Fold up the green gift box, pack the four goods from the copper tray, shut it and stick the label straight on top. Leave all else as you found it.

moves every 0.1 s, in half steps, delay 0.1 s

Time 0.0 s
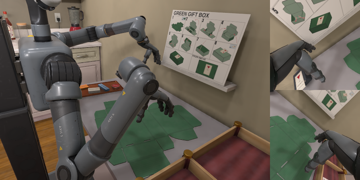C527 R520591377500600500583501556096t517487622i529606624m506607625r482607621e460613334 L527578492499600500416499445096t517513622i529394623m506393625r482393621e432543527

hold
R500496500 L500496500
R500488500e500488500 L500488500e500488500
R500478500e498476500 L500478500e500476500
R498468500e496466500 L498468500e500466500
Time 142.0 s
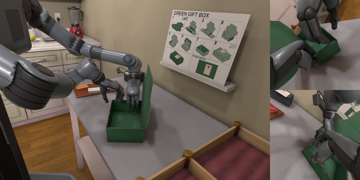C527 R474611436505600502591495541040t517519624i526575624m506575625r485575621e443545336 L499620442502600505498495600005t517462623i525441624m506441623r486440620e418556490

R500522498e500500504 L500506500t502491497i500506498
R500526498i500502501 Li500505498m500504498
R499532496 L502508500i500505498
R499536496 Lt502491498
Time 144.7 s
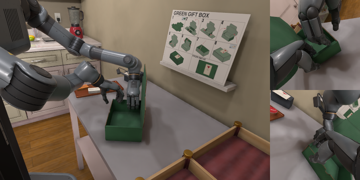C527 R474612437508599506591490541040t517519624i526575625m506575625r485575621e442546335 L499621442502600505498495600026t516475624i525433625m506432624r486432620e419556489

R503514490 L502480502496500500500t500505499i501494500m500495500r500495500
R504492486 L500458504494500497500t500511499i501489500m500489500r499489501
R508474467493496505500i500502500 L495450507494496497500t500511500i501489500m500489500r499489500
R509458445498492504500i500498499e511464441 L489448509492490497500m500492500r499492500
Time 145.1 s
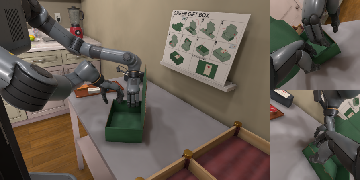C527 R475611435506600504591493541042t517519624i526579626m506575625r485575621e443545334 L499617442503600503498497600035t516479623i526427625m506428624r485427621e417556491

R510460423498490502500i500496499e506458422 L482452514492484499500
R511472411498490500500e495460413 L479456520494478503500
R516486405500490500500e483462409 L477462525493472505500
R520496404500488502500e475462410 L478468528493472505500
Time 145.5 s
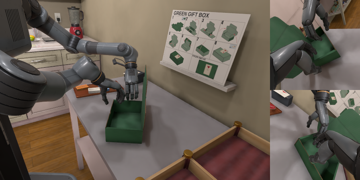C527 R477603417505600503587494548041t516518624i526576625m506575625r485575621e442535313 L495604446503600498483503599050t516486624i527421625m506420624r484420621e407554500

R518500403500488502500e470460416 L488482519496482503500
R518500401500488500500e465458423
R518500401500490500500e462456429
R517500409500490500500 L500502498500500500500
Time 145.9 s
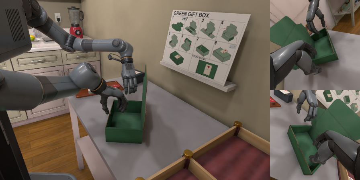C527 R481602398504600503583495555040t516518624i526575625m506575625r485575621e437528299 L492601450502600495472505596050t516486624i527421625m506420624r484420621e404554502

R511500445
R504500482 L500500502
hold
hold
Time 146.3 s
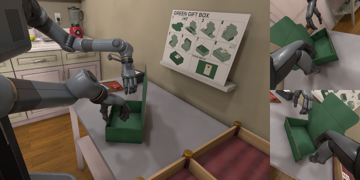C527 R483602385504600504580494559040t516518624i526575625m506575625r485575621e431523290 L493601449502600495472505596050t516486624i527421625m506420624r484420621e404554502

hold
hold
R498500500 L498498498
L496498498
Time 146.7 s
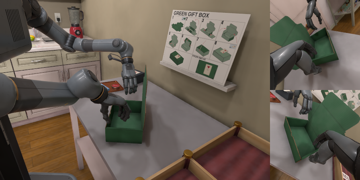C527 R484602385504600503581495559040t516518624i526575625m506575625r485575621e431523291 L493601449502600495472505596050t516486624i527421625m506420624r484420621e404554502

L496498500
hold
hold
hold
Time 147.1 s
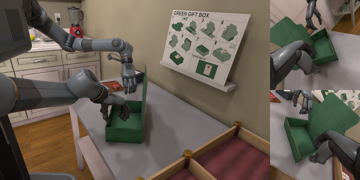C527 R483602386504600503581495559040t516518624i526575625m506575625r485575621e431523291 L492601449502600495472505596050t516486624i527421625m506420624r484420621e403554502

Lt500502500i500497500
Lt500508501i501491501m500494501r501509498
Lt500517500i502481500m500485501r502526486
Lt501520499i502481500m500478501r503539462
Lt501519497i502483498m500479499r502529454
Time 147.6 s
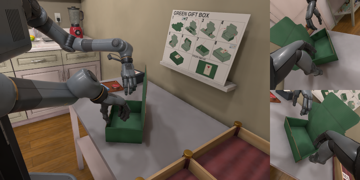C527 R483602386504600503581495559040t516518624i526575625m506575625r485575621e431523291 L492601449502600495472505596081t516501624i528403625m506406626r487447605e403554502

Lr500513463
Lr500502482
Lr500500493
hold
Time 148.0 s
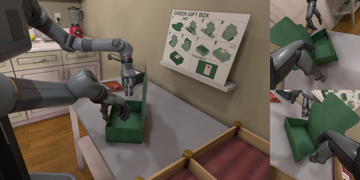C527 R483602386504600503581495559040t516518624i526575625m506575625r485575621e431523291 L492601449502600495472505596096t517513622i529394624m506393624r487460569e403554502

hold
Rt500497500i500504501m500502500r500499500
Rt500487501i501511501m500510501r501487494
Rt500478500i502523500m500521501r502470477
Rt501475499i502523499m500527500r502468458
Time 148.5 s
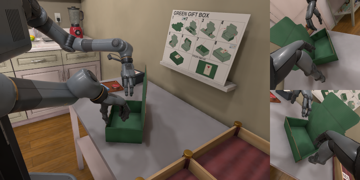C527 R483602386504600503581495559054t516511624i527583626m506581625r486567618e431523291 L492601449502600495472505596096t517513622i529394624m506393624r487460567e403554502

Rt501480497i502516498m500522498r501481455
Ri501509498m500513499r500494470
Rm500505499r500499489
Rr500500495
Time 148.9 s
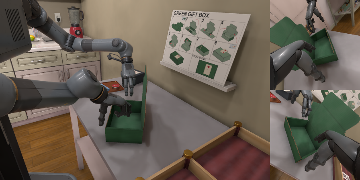C527 R483602386504600503581495559096t517488622i529604624m506607625r487540569e431523291 L492601449502600495472505596096t517513622i529394624m506393624r487460567e403554502

hold
Rr500500498
hold
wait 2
R499500490508510497500t500509502i500496501m500495500 L495510526498484502500t500496501i500503501m500504500
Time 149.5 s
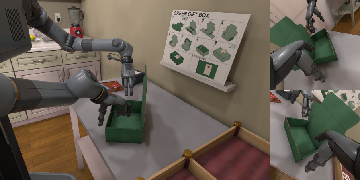C527 R483602386504600503581495559096t517487622i529606624m506607624r487540567e431523291 L492601449502600495472505596096t517513622i529394624m506393624r487460567e403554502

R497498479519522492500i500495501m500494500 L492516551496468503500
R493498475521528491500 L481512556494464503500t500497501
R493496475519528490500i500495500m500494500 L470502551496462503500
R495498477519526492500t499504501i500498501m500498501 L460500547496462503500
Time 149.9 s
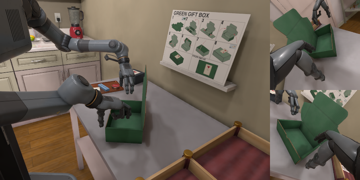C527 R483602381512598516589482541088t517496624i528600625m506601624r487540567e421530285 L488603460500600492448507585096t517510623i529397624m506397624r487460567e392555506

R497498477519526494500t500508501i500497501m500497501r500500498 L456500543496464503500
R497498477516528498500t500501500i500499500m500499500r500501500 L451506538496464503500
R497498477514528502500t500504501i500496500m500496500r500500499e475512493 L447510536496464503500
R497498479514526504500t500507501i500495500m500494500r500500497 L447512534495464505500
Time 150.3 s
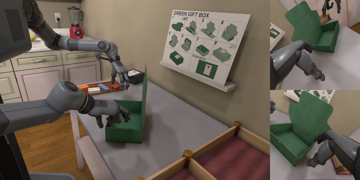C527 R482601377518595524595477522081t517500624i528597625m506598625r487540566e414535282 L479604468500599488428508569096t517509623i529397624m506397624r487460567e378554508

R497498479513526506500t500496499i500500499m500500499r500500501 L447514534495462505500
R497500477511524511500t500494499m500502500 L445516534496462503500
R499498478510522513500m500503500 L446516532494464503500
R498496480512522516500 L447514534496464503500
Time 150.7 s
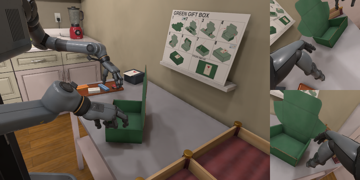C527 R482601373517594530598482501082t517498624i528596625m506597625r487540567e409536281 L467607476501599485411508545096t517509623i529397624m506397624r487460567e360553506

R501496478514522518500i500501500 L447514534495464505500
R498498480514520520500 L445514534495464505500
R498498480514518518500 L445516534495464505500
R500498486509512511500 L446514532496464503500
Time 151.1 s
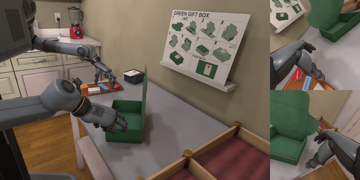C527 R481600368510592538599496484084t517496624i528597624m506597625r487540567e408534279 L455610483503598481402506518096t517509623i529397624m506397624r487460567e344553499

L446514532496464503500
L447514534495464505500
L447516534495462505500
L447514534496462503500
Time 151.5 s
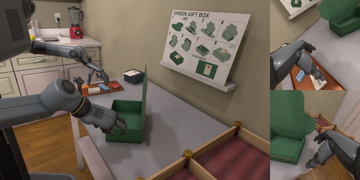C527 R481600367508591540598500480084t517496624i528597624m506597625r487540567e407532278 L443613491505597478401503490096t517509623i529397624m506397624r487460567e331553488

L450512530496466503500
L468508518498480504500
hold
hold
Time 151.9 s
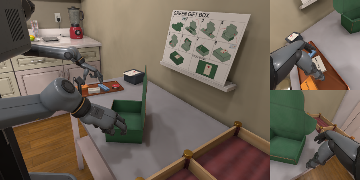C527 R481600367508591540598500480084t517496624i528597624m506597625r487540567e407532278 L435615496508597477405500470096t517509623i529397624m506397624r487460567e323552477

L502502500500500500500
L500506500
L500524498
L502544496
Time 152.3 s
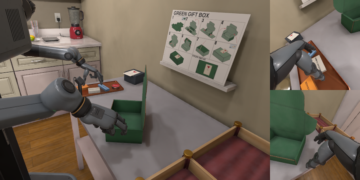C527 R481600367508591540598500480084t517496624i528597624m506597625r487540567e407533278 L435616496508597477405500470096t517509623i529397624m506397624r487460567e324553477

L502546498
L502536500
L500528500
L498526498
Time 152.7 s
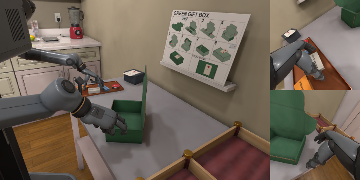C527 R481600367508591540598500480084t517496624i528597624m506597625r487540567e407532278 L436625496508597477405500470096t517509623i529397624m506397624r487460567e326555476

L498516498
hold
L500504500
Lt500494501i500504501m500504501
Lt500492501i499506501m500506501
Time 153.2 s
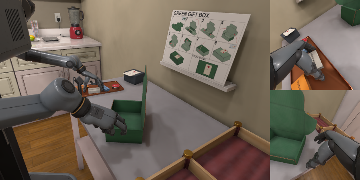C527 R481600367508591540598500480084t517496624i528597624m506597625r487540567e407532278 L435627496508597477405501470096t517509623i529397624m506397624r487460567e326556475

Li500505500
Lt500495500i500503499m500506500
Lt499496500i500502499
Lt499496500i500504500m500506501
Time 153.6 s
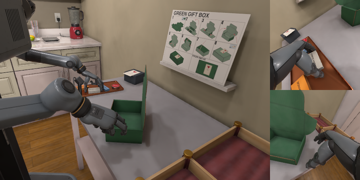C527 R481600367508591540598500480084t517496624i528597624m506597625r487540567e407533278 L436627496509597477405501470084t517501624i528403625m506399624r487460567e327557475

Lt500495500i499506500m500506501
Lt500496500i499506500m500506501
Lt500496500i500501500
Lt500501500m500506500
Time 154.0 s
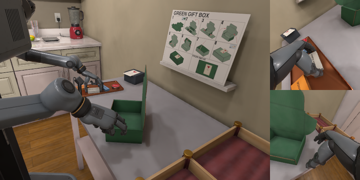C527 R481600367508591540598500480084t517496624i528597624m506597625r487540567e407533278 L436627496509597477405501470076t517497624i528408624m506402624r487460567e327557475

hold
Lm500506500
Lm500506501
Lm500506501
Lm500506501
hold
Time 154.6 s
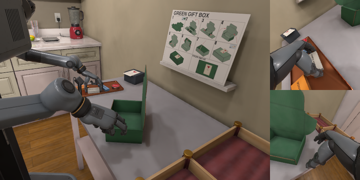C527 R481600367508591540598500480084t517496624i528597624m506597625r487540567e407532278 L436627496509597477405501470075t517498624i528407625m506407624r487460567e327557475

Lm500505500
Lt500498500i500501500m500501500
Lt500494500i500503500m500503500r500500498
Lt500491500i500505500m500504500r500500497
Lr500500497
Lt501492500i500506500m500506500r500500497
Lr500500497
Lr500500497
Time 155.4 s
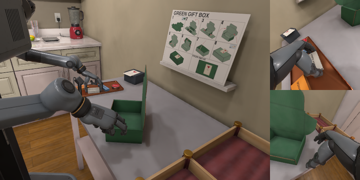C527 R481600367508591540598500480084t517496624i528597624m506597625r487540567e407533278 L436627496509597477405501470072t516496623i528409624m506407624r487460563e327557475

Lr500500497
L496500500
L496482500r500499497
L500460496
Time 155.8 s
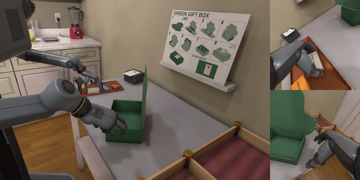C527 R481600367508591540598500480084t517496624i528597624m506597625r487540567e407533278 L436627495508597477405501470072t516497623i528409624m506408624r487460560e326556475

L508442471500504500500
L519438444500510500500r500499498e497502492
L547450443500512500500
L576464453500512500500
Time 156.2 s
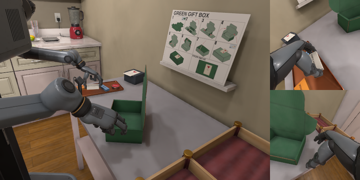C527 R481600367508591540598500480084t517496624i528597624m506597625r487540567e407533278 L437617489507597477404500473072t517497623i528409624m506409624r487458558e325555474

L591472461500512502500
L597474464500512500500
L595472461500512500500
L592472459500512500500
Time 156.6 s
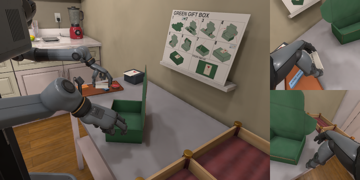C527 R481600367508591540598500480084t517496624i528597624m506597625r487540567e407533278 L456610480504597476402500482072t517497623i528409624m506409624r486458556e341565480

L590472457500512498500
L586476454500512498500
L573482445498512500500
L559486433498512500500
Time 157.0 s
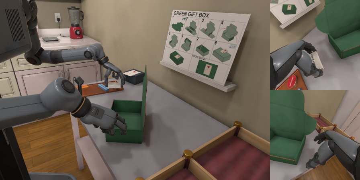C527 R481600367508591540598500480084t517496624i528597624m506597625r487540567e407533278 L476604470502597476400500492072t517497623i528409624m506409624r486458556e362571485

L542490419500512498500
L530494407500512498500
L520500402500510500500
L515502399500512500500
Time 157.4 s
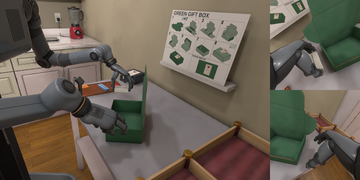C527 R481600367508591540598500480084t517496624i528597624m506597625r487540567e407533278 L486603452500597476400500501072t517497623i528409624m506409624r486458556e376574482

L513502397500512498500
L515502395500512498500
L515502395500512500500
L515502397500512500500
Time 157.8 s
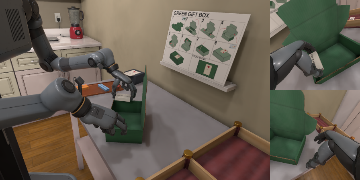C527 R481600367508591540598500480084t517496624i528597624m506597625r487540567e407533278 L489603429498597476400500510072t517497623i528409624m506409624r486458556e384577474

L515502397498512500500
L512502403498510500500
L507500440500506500500
L502498482
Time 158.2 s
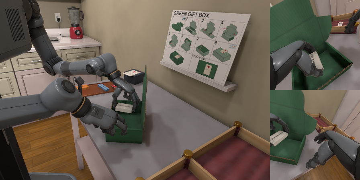C527 R481600367508591540598500480084t517496624i528597624m506597625r487540567e407533278 L493604405495597476402500519072t517497623i528409624m506409624r486458556e395577463

hold
L498498504
hold
Lt500491501i500504501r500499500
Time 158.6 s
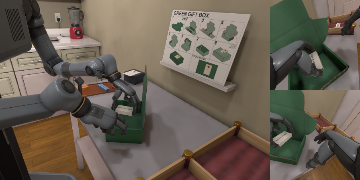C527 R481600367508591540598500480084t517496624i528597624m506597625r487540567e407533278 L493604404495597476402500520072t517497623i528409624m506409624r486458556e394577463

L501512492e501498504
L498538482e503498508
L498558482e501498508
L497566490e496502503
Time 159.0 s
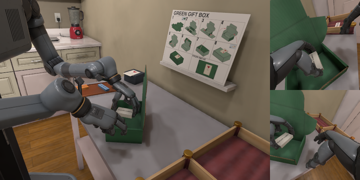C527 R481600367508591540598500480084t517496624i528597624m506597625r487540567e407533278 L492610402495597476402500520072t516497624i528409625m506409624r486457556e395577464

Re506494499 L498564498e492502499
L500558500e493502495
L500546500
L498536500
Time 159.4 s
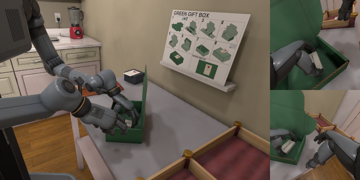C527 R481600367508591540598500480084t517496624i528597624m506597625r487540567e408532278 L492622401495597476402500519072t516497624i528409625m506408624r486457556e394577464

L498522500t500496500i500502500m500502500
Lt501500500i500500501m500501500
Lt500501500i500499500m500499500
Lt500501500i500498500m500498500
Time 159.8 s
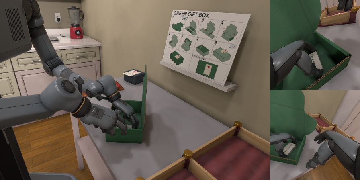C527 R481600367508591540598500480084t517496624i528597624m506597625r487540567e408532278 L492627401495597476402500519073t516498624i528409625m506408624r486457556e393578463

Lt500502500i500498499m500497500
Lt500502500i500497500m500497500
Lt500506500i501494500m500493500r500502504
Lm500495500r500503506
Lt500504500r500502507
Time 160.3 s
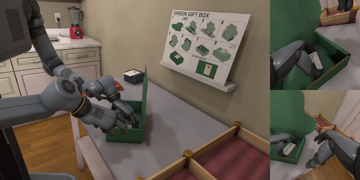C527 R481600367508591540598500480084t517496624i528597624m506597625r487540567e408532278 L492627401495597476402500519084t516503624i528403625m506402624r487458558e393578463

Lr500501506
Lr500500504
hold
Lr500500501
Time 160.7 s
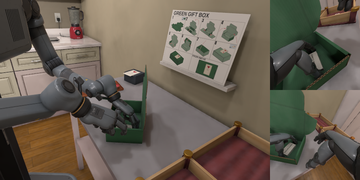C527 R481600367508591540598500480084t517496624i528597624m506597625r487540567e408532278 L492627401495597476402500519088t516506624i528401625m506401624r487460566e393578463

Lr500500501
hold
L500484500
L500452500
L500430500
L500424500
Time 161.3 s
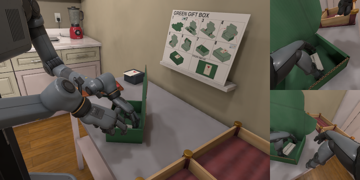C527 R481600367508591540598500480084t517496624i528597624m506597625r487540567e408532278 L492620401495597476402500519088t516506624i528401625m506401624r487460567e394577464

L498428520501506504500t501494500i499505500m500506500
L489436557506516513500t501489500i499511500m500512500
L485456585510520517500t500489500i499511500m500513500
L488476599510522519500t500499500i500499500m500501500
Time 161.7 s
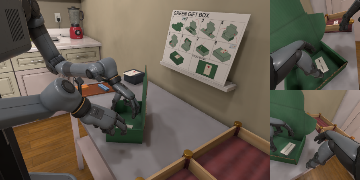C527 R481600367508591540598500480084t517496624i528597624m506597625r487540567e408532278 L491607406490597479403496525077t517500624i528406625m506406624r487460567e396576469

L491488606510522517500t500495500i500502500m500503500r500500499
L491494608512522518500t500498500m500503500r500500501
L491498606512520516500t500496500i500503500r500500501
L491498606511518511500t500497500i500504500r500500501
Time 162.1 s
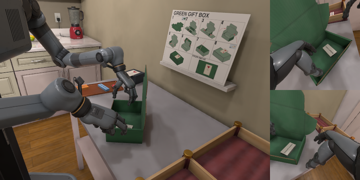C527 R481600367508591540598500480084t517496624i528597624m506597625r487540567e408532278 L488603429475596490410481539065t517494624i527411625m506413624r487460566e399570482

L487496605509518509500t500498500i500501500r500500499
L483496603509518507500t500494500i500503500m500503500r500500497
L474500598509518505500t500501500i500499500m500500501r500500499
L459504588508518503500t500497500i500502500m500502500
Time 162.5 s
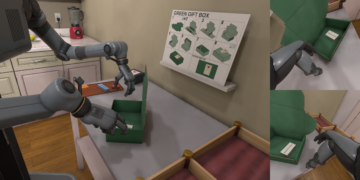C527 R481600367508591540598500480084t517496624i528597624m506597625r487540567e408532278 L484603456468595502419471551058t517490624i527414625m506416624r487460565e396563496

L443504573506518499500t500501500m500499500
L426506563504516497500r500500501
L414510558503516494500
L407510553501516494500
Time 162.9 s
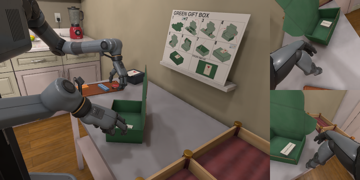C527 R481600367508591540598500480084t517496624i528597624m506597625r487540567e408532278 L473604470469595510425470559058t517490624i527415625m506416625r487460566e385560502

L403510550499516492500
L401512550497516490500e383474500
L401512550494516487500
L401512550492516487500
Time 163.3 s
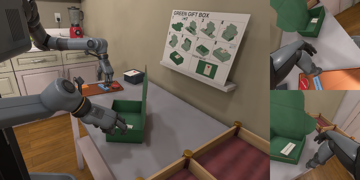C527 R481600367508591540598500480084t517496624i528597624m506597625r487540567e408532278 L452606482478597512431476568058t517490624i527416625m506416625r487460567e360554505

L401514552492516485500
L403514552490516485500
L403512552488516486500
L401512554486516486500e430474459
